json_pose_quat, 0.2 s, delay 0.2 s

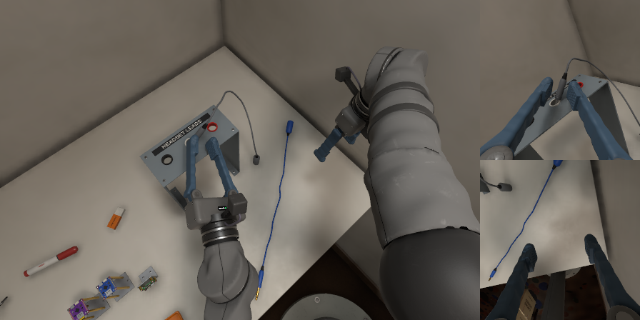R 466 -487 182, 6 5 -100, -51 -86 -7, 81. L 714 -296 297, 65 -76 -3, -64 -52 -56, 25. Camera 536 -119 785, 18 -34 -92, -89 -46 0
{"right": {"position": [0.466, -0.487, 0.182], "rotation": [0.031, -0.964, 0.264, -0.021], "gripper": 0.081}, "left": {"position": [0.714, -0.296, 0.297], "rotation": [0.095, 0.534, -0.478, 0.691], "gripper": 0.025}}

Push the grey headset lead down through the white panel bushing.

{"right": {"position": [0.533, -0.423, 0.202], "rotation": [0.207, -0.897, 0.367, -0.132], "gripper": 0.052}, "left": {"position": [0.654, -0.227, 0.306], "rotation": [0.096, 0.533, -0.479, 0.691]}}
